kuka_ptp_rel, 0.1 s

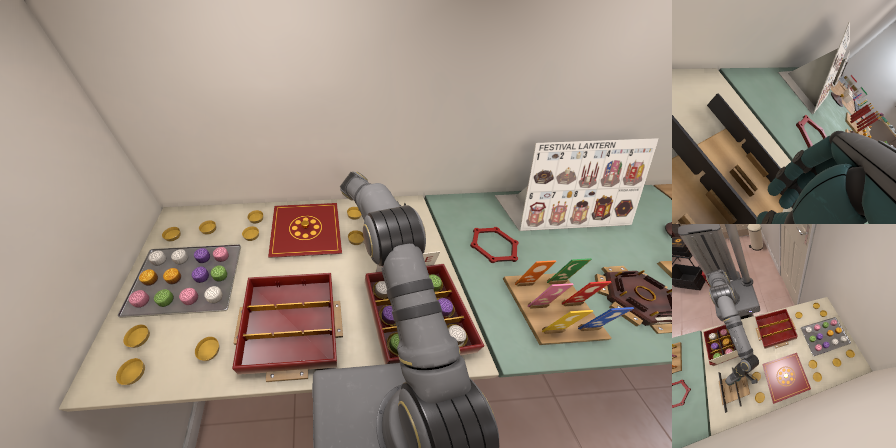R joints -9 58 -5 63 -44 67 110, 605 -69 90, 0 -12 -99, 11 -99 12, 14, tips 13 26 104, 18 53 105, 3 53 105. Torso joints 582. Base. Head -5 48. Camera 19 153 733, 67 -5 -74, -8 -100 0

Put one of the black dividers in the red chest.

PTP_REL {A1 0.55, A2 2.33, A3 0.02, A4 -3.33, A5 0.48, A6 1.11, A7 -0.51}
GRIP(14.4)
